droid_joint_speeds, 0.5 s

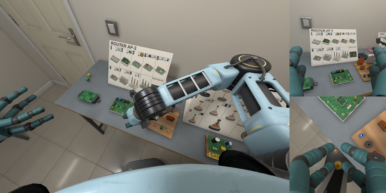R joints 86 29 -93 136 -114 80 2, 317 14 1018, 24 24 -94, 30 -94 -16, 10, tips 19 -13 131, 19 13 131, -19 14 131, -19 -13 131. L joints -27 16 59 140 -64 77 -134, 339 305 1180, 71 -70 -7, -70 -71 7, 112, tips 19 66 131, 19 -66 131, -19 -66 131, -19 66 131. Torso joints 766. Base. Camera 124 -4 1456, 57 -9 -81, -14 -99 0

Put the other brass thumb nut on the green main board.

[0.00, -0.04, 0.00, -0.02, 0.00, 0.01, 0.01, 0.91, 0.000, 0.000, 0.000, 0.000, 0.000, 0.000, 0.000, -0.002, -0.001, 0.000, 0.000, 0.000, 0.00, 0.00, 0.01, -0.03, 0.02, 0.02, -0.02, 0.00, 0.000, 0.000, 0.000, 0.000, 0.000, 0.000, 0.000, 0.000, 0.000, 0.000, 0.000, 0.000, 0.000, -0.003, 0.012, 0.036]
